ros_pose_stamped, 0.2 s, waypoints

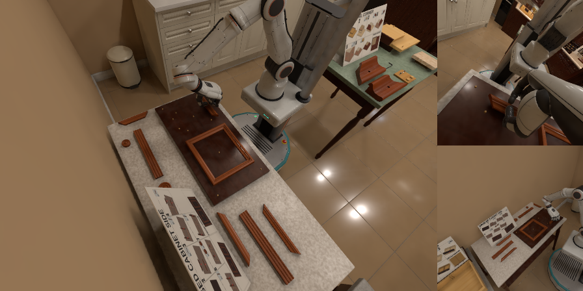R 420 -124 45, 0 0 -100, -97 23 -1, 0, tips 24 52 155, 26 80 157, 9 64 89, -14 61 79, -31 60 72. Base. Camera 907 449 873, -38 -35 -86, -76 64 7
pose: {position: {x: 0.4201, y: -0.1239, z: 0.0446}, orientation: {x: -0.619, y: 0.785, z: -0.002, w: 0.001}}
gripper: {position: 0.0000}
thumb: {thumb_x: 0.0242, thumb_y: 0.0519, thumb_z: 0.1545}
index: {index_x: 0.0260, index_y: 0.0802, index_z: 0.1570}
middle: {middle_x: 0.0091, middle_y: 0.0641, middle_z: 0.0890}
ring: {ring_x: -0.0143, ring_y: 0.0614, ring_z: 0.0795}
little: {little_x: -0.0313, little_y: 0.0596, little_z: 0.0722}
base: {forward: 0.0000, left: 0.0000, turn_left: 0.000}

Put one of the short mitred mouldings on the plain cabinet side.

pose: {position: {x: 0.4174, y: -0.1228, z: 0.0420}, orientation: {x: -0.619, y: 0.785, z: -0.012, w: 0.008}}
gripper: {position: 0.0002}
thumb: {thumb_x: 0.0253, thumb_y: 0.0609, thumb_z: 0.1498}
index: {index_x: 0.0276, index_y: 0.0713, index_z: 0.1521}
middle: {middle_x: 0.0092, middle_y: 0.0634, middle_z: 0.0887}
ring: {ring_x: -0.0145, ring_y: 0.0618, ring_z: 0.0790}
little: {little_x: -0.0307, little_y: 0.0595, little_z: 0.0723}
